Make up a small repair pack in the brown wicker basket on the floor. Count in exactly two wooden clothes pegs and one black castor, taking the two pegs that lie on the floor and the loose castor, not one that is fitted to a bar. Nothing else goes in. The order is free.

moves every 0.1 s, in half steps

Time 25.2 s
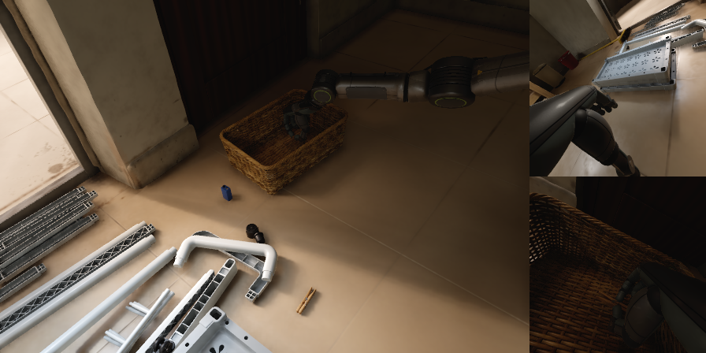C545 R508712507493599485445508583001t521541628i522567630m508554575r488551567l474549561e603638458 L550662257500600500600500505114t518513647i525376648m505375649r485375645l467377622e624673237

R499540496t500503499i500497498
R501520496t500501500i500499500
R499508496t500499500i500501500
hold
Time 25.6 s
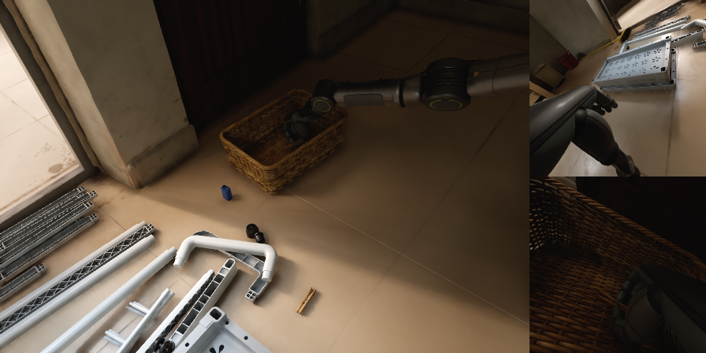C545 R508718507492599486445507583002t521540628i522567630m508554575r488551567l474549561e599637455 L550662257500600500600500505114t518513647i525376648m505375649r485375645l467377622e624673237

Rt500499500i500501500
Rt500499500i500501500
Rt500494501i499506500m500500501r500500501
Rt500490500i499512499m500499506r500498505l500498504
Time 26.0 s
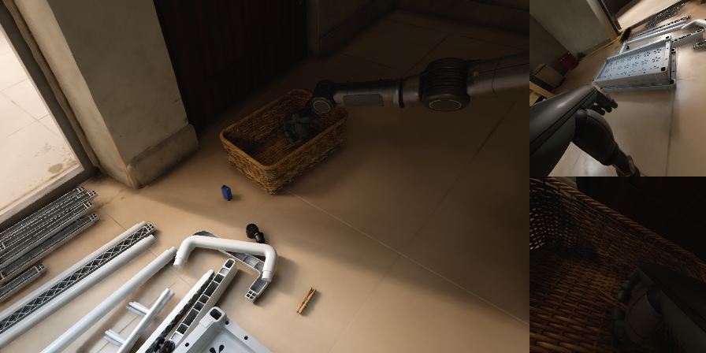C545 R508718507492599486445507583006t521538628i522569630m508554575r488551567l474549561e599636455 L550662257500600500600500505114t518513647i525376648m505375649r485375645l467377622e624673237

Rt500494500i499512500m500498509
Rt500499500i499510500m500498509r500496505l501498507
R504496499t500503500m499500507r500497504
Rr500499504l501500505
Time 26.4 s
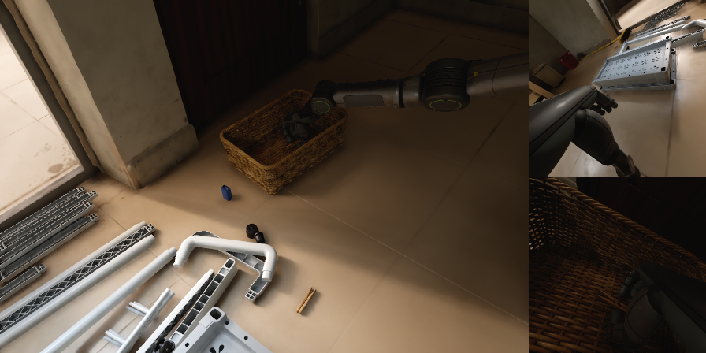C545 R508718507492599486445507583016t521533628i521582629m508551586r488546574l475547568e599637455 L550662257500600500600500505114t518513647i525376648m505375649r485375645l467377622e624673237

R504496499i499501501r500500502l500500502
Ri499499501m500500501r500501502l500500502
Ri499498501r500501502
Ri500497501
Ri500497501
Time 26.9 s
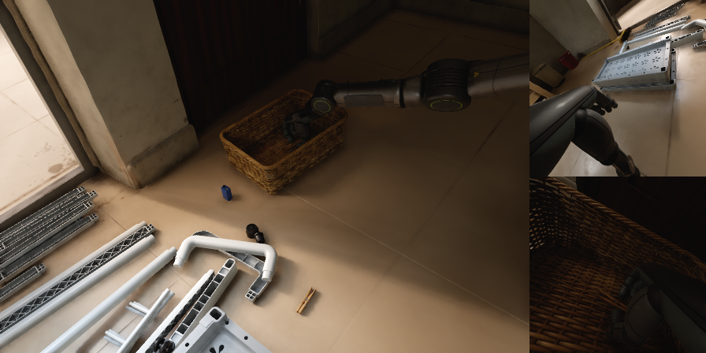C545 R508718507492599487445507583014t521534628i520581630m507552588r488547578l474547571e600637455 L550662257500600500600500505114t518513647i525376648m505375649r485375645l467377622e624673237

R502494498i500497500
R502476498i500497500r500500501
R502452498
R497416492500496502500
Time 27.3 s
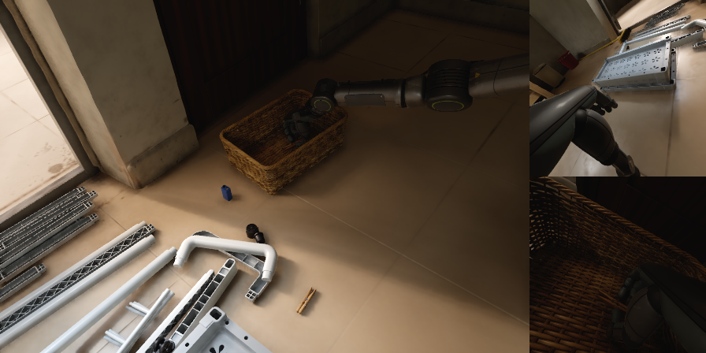C545 R508715507492599487445507583013t521534628i520578630m507552588r488548579l474547571e602638457 L550662257500600500600500505114t518513647i525376648m505375649r485375645l467377622e624673237

R495390483502492502500t500498500i500501500
R488376464502482502500t499494500i499505500m500500501
R481370448505472503500t499491500i499508499
R474376427507462503500t499490501i499509499
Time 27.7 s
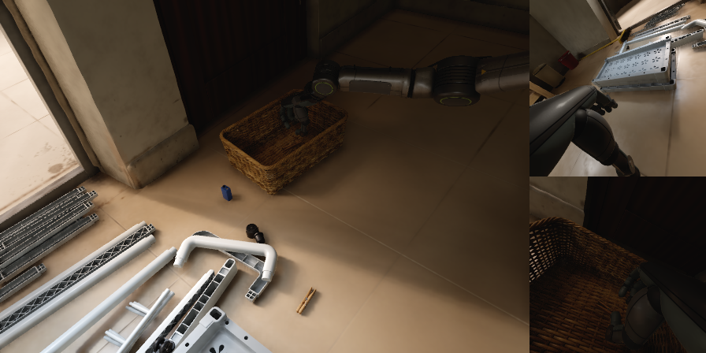C545 R507698503492599488439505579021t520529628i520583630m507552588r488548579l474547571e609639463 L550662257500600500600500505114t518513647i525376648m505375649r485375645l467377622e624673237

R467388410507456503500t499494500
R460406393507452503500
R456424382507452505500
R450444373507452505500
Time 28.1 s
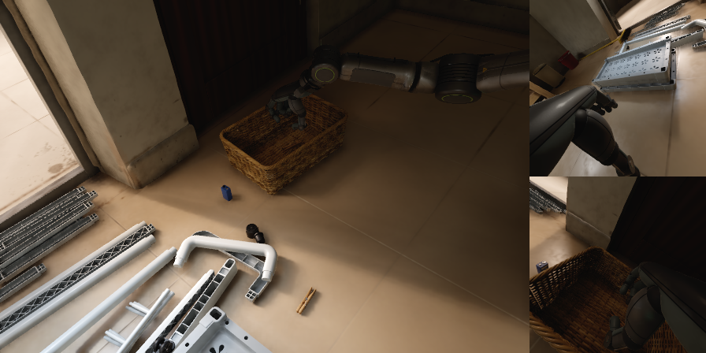C545 R501682488493599491422500562029t519523628i519589629m507552589r488548579l474547571e610639463 L550662257500600500600500505114t518513647i525376648m505375649r485375645l467377622e624673237

R449460369507452505500
R447476365507454505500
R446490363507454505500
R446504363507454505500
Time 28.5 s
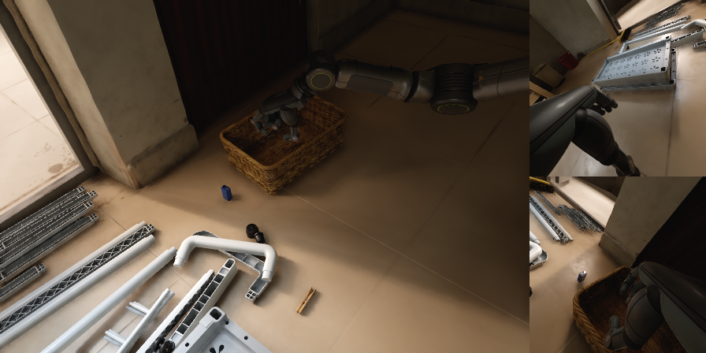C545 R493678467493599493409496540029t519523628i519589629m507552589r488548579l474547571e605642456 L550662257500600500600500505114t518513647i525376648m505375649r485375645l467377622e624673237

R447514365509454505500
R449526369509454505500
R450536371509454505500
R452548374507454505500
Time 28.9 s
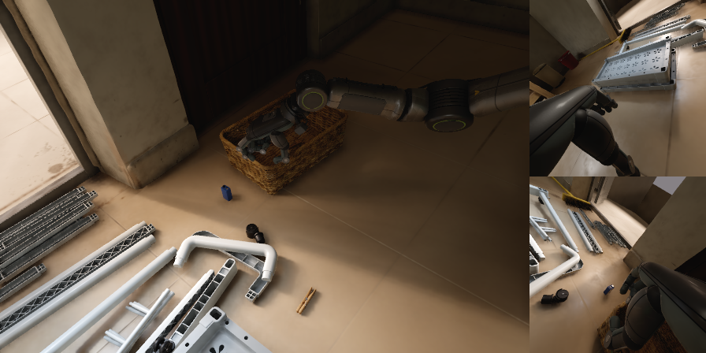C545 R484682446492600496401493515029t519523628i519589629m507552589r488548579l474547571e598645444 L550662257500600500600500505114t518513647i525376648m505375649r485375645l467377622e624673237

R455560376507454505500
R456570382507456505500
R459576389507462505500
R466570408505472505500
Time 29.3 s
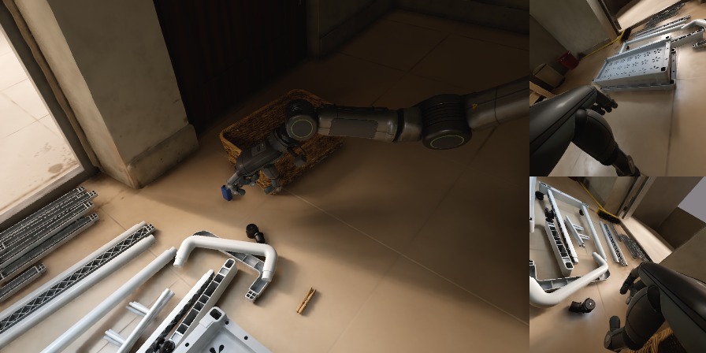C545 R477692427491600498401491490029t519523628i519589629m507552589r488548579l474547571e591646431 L550662257500600500600500505114t518513647i525376648m505375649r485375645l467377622e624673237

R474558429503484504500
R485536458
R492518479
hold
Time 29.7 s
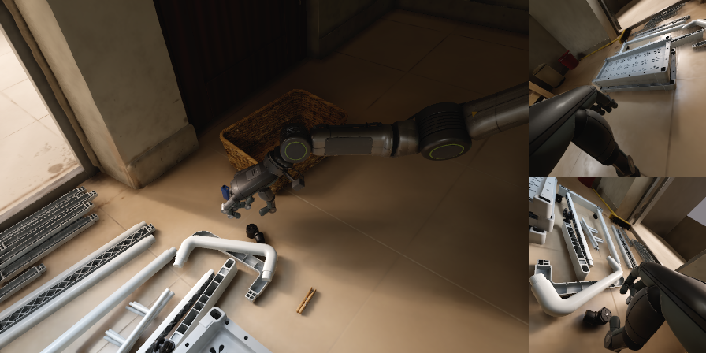C545 R473700418490599498402490483029t519523628i519589629m507552589r488548579l474547571e588646423 L550662257500600500600500505114t518513647i525376648m505375649r485375645l467377622e624673237

hold
hold
hold
R500520500
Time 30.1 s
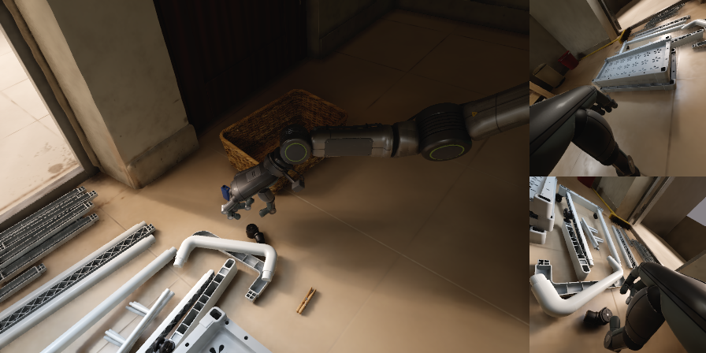C545 R473701418489599498402489483029t519523628i519589629m507552589r488548579l474547571e588646423 L550662257500600500600500505114t518513647i525376648m505375649r485375645l467377622e624673237

R500546502
R500576502500498500500
R500588502t500501500i500498500
R500578500t501504500i501495500
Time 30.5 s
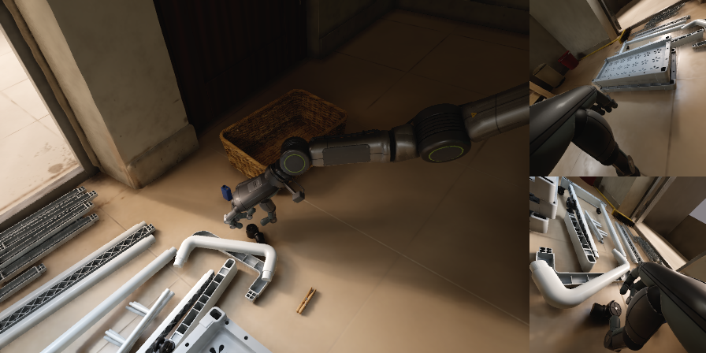C545 R473712418490599498402490483028t519524628i519587629m507552589r488548579l474547571e586645421 L550662257500600500600500505114t518513647i525376648m505375649r485375645l467377622e624673237

R500554500t501504500
R502528502t501504500i501495500
Rt500504500i500495500
R502502500t500503500i500495500
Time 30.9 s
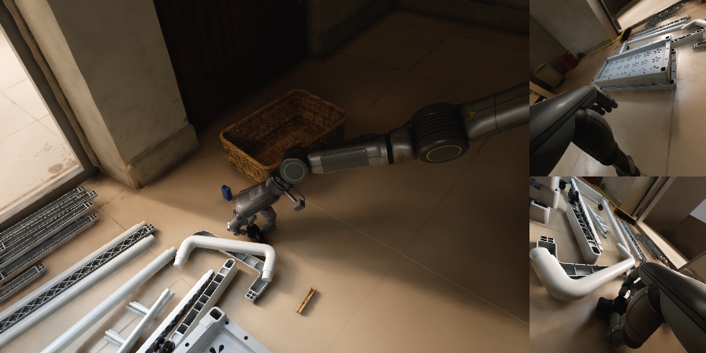C545 R473718418490599498402489483019t520529628i520581629m507552589r488548579l474547571e584642418 L550662257500600500600500505114t518513647i525376648m505375649r485375645l467377622e624673237

Rt500503500i500495501
Rt501503500i500500501
Rt500500499i500499499m500500499r500500499l500500499
Rt500502499i501496498m500500497r500501497l501500497
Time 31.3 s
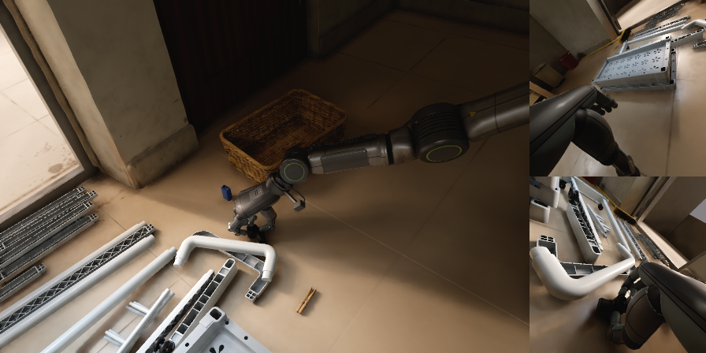C545 R473718418490599498402489483018t520530628i520579630m507552588r488548578l474547571e584642418 L550662257500600500600500505114t518513647i525376648m505375649r485375645l467377622e624673237

R502494500t500503498i501494497m500500496r500500496
R500486500m500500496r500500496l501501497
R500474500t501506499i501495499m500500496r500500497l501501497
R500448500t500503500i500497500m500500496r500500497l501501497
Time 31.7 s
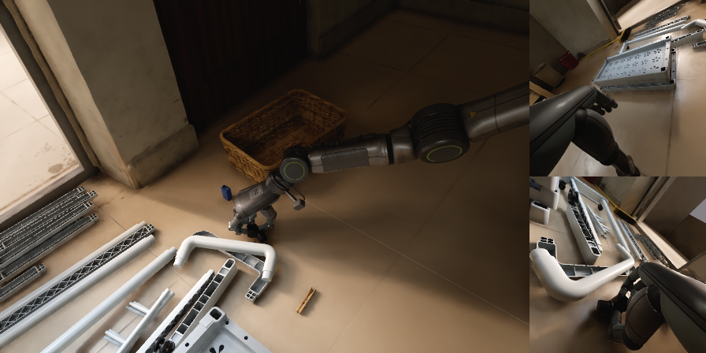C545 R473716418490599498402489483014t520532628i521576629m507552582r489548573l475548566e584643419 L550662257500600500600500505114t518513647i525376648m505375649r485375645l467377622e624673237

R502426500t500501500i500499501m500500496r500500497l500500497
R502420500m500500497r500501497l500500497
R502428500i500498499m500501498l500501498
R502450500t500502499i500497499r499502499l500501499
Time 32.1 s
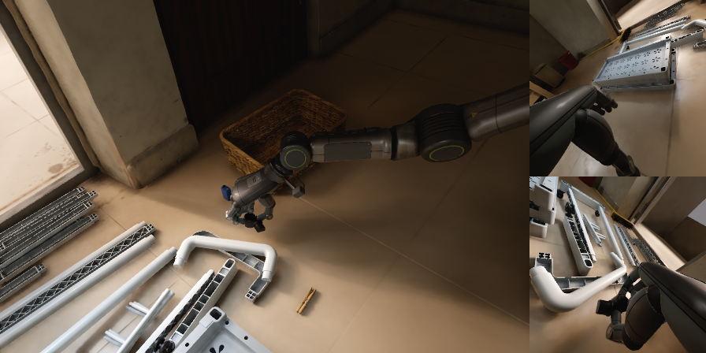C545 R473705418489599499402489483014t520533628i521577629m507552579r489549570l475548563e587646422 L550662257500600500600500505114t518513647i525376648m505375649r485375645l467377622e624673237

Rt500501499m500501499r499502499
Ri500498499
Rm500500501l500500501
Rr500500501
hold
R501488506
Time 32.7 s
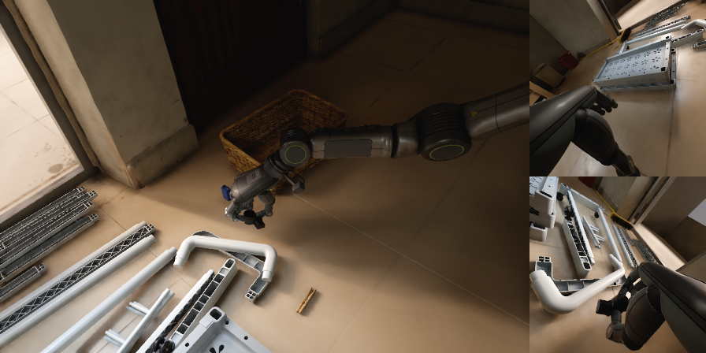C545 R473703418490599498402489483014t520533628i521577629m507553579r488550570l474549564e588646423 L550662257500600500600500505114t518513647i525376648m505375649r485375645l467377622e624673237

R505470517500502500500
R512444536500504498500
R520416557500508498500
R525400577500510498500i500497499
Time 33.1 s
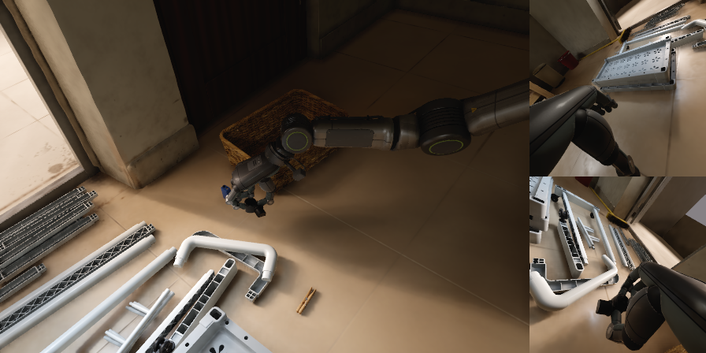C545 R475694424490599499402490485014t520533628i521577629m507553579r488550571l474549564e589646427 L550662257500600500600500505114t518513647i525376648m505375649r485375645l467377622e624673237

R532394592500512498500r500500499
R538406605499512496500t501502499i501496499m500500498r500500498l501500499
R542424619499514496500t501503499m500500497r500501497l501500498
R544444628499514496500i501495498l500501498
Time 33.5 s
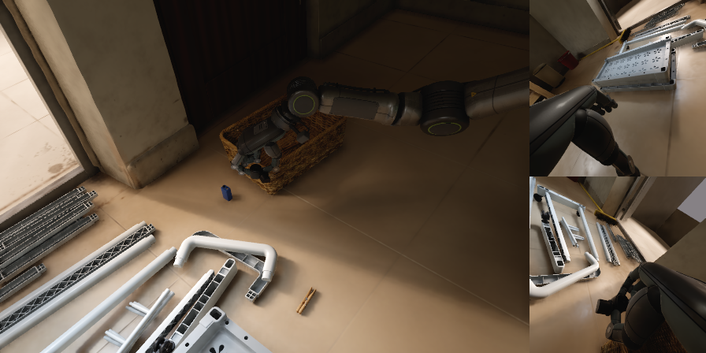C545 R481680441491600499401491492014t521533628i521577629m507553577r488550568l474549562e594643440 L550662257500600500600500505114t518513647i525376648m505375649r485375645l467377622e624673237

R547466634499514496500m500501498r500501498l500501498
R550484638499514496500t499500499i500498499
R550496638499514496500m500500501r500500501l501499501
R550514638501514496500m500499503r500499502l501499502
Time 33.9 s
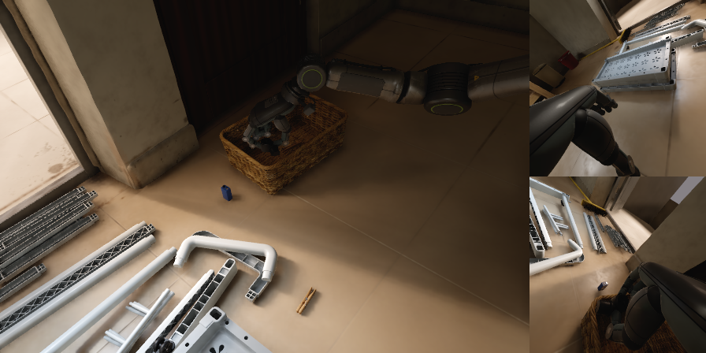C545 R489678463493600499400493500015t520532628i521576629m507553576r488551568l474549562e600639454 L550662257500600500600500505114t518513647i525376648m505375649r485375645l467377622e624673237

R547534632501514496500r500499503
R540562619501514496500t500501500
R535590600501514496500t500502499i500497499
R527612579502514498500t500503499m500500499r499501499
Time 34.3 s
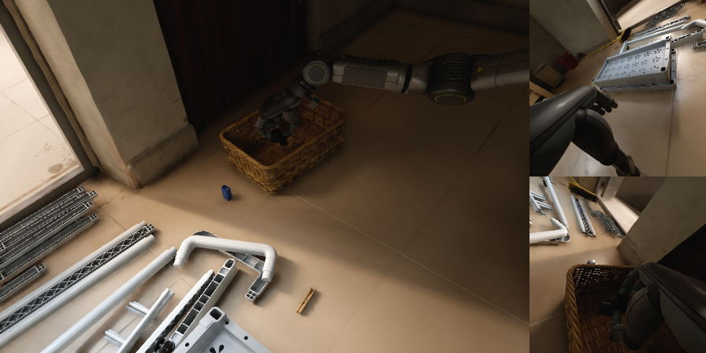C545 R495688481496600500400496508014t520533628i521576629m507553578r488550570l475549563e604637460 L550662257500600500600500505114t518513647i525376648m505375649r485375645l467377622e624673237

R522626557502512498500i501496499m500500498r499501498l500501499
R515628540t501503499i501495499m500501497r500501497l500501498
R510618523502506500500t501504498i501495498
R506594509
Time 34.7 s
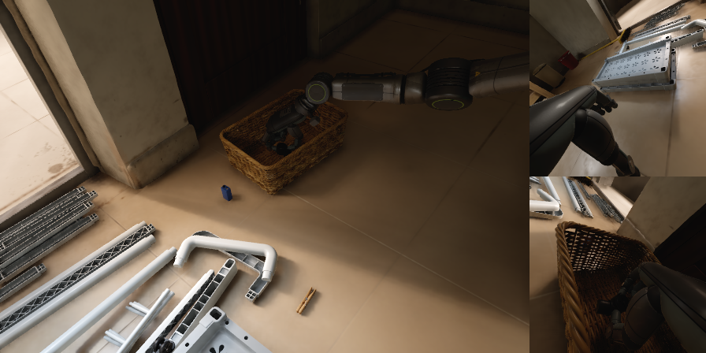C545 R497708488497600500401497512014t521533628i521576629m507554575r488551567l474550561e601637457 L550662257500600500600500505114t518513647i525376648m505375649r485375645l467377622e624673237

R502566502t500506498i501493498l500500499
R500538498t500503499i500497499
Rt500499500i500500501l500500501
R500506498i500501500l500500501
